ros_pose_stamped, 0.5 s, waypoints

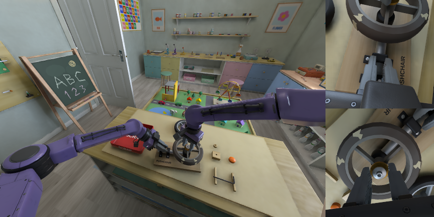R 459 -151 118, 1 0 -100, 75 66 1, 31. L 483 -33 67, -14 -72 -68, -98 20 -1, 15. Base. Camera 134 -4 601, 80 -4 -60, -5 -100 0
right_pose: {position: {x: 0.4590, y: -0.1511, z: 0.1180}, orientation: {x: 0.410, y: 0.912, z: 0.003, w: 0.002}}
right_gripper: {position: 0.0313}
left_pose: {position: {x: 0.4828, y: -0.0330, z: 0.0672}, orientation: {x: 0.578, y: -0.713, z: 0.255, w: 0.306}}
left_gripper: {position: 0.0149}
base: {forward: 0.0000, left: 0.0000, turn_left: 0.000}

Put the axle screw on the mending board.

right_pose: {position: {x: 0.4612, y: -0.1518, z: 0.1167}, orientation: {x: 0.721, y: 0.693, z: 0.001, w: -0.001}}
left_pose: {position: {x: 0.4819, y: -0.0333, z: 0.0563}, orientation: {x: 0.579, y: -0.715, z: 0.246, w: 0.303}}
left_gripper: {position: 0.0143}
base: {forward: 0.0001, left: 0.0000, turn_left: 0.000}
